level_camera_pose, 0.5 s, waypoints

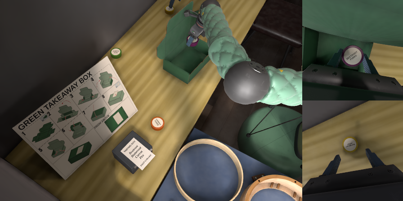R 142 898 1263, -20 97 16, 64 0 77, 78. L 208 863 911, -20 97 16, 64 0 77, 59. Camera 976, 0 84 54, 100 0 0
R536725566480597516564500577078 L552716478480597516564500577059

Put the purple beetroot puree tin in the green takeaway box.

R532725567480597516564500577078 L552716478480597516564500577048
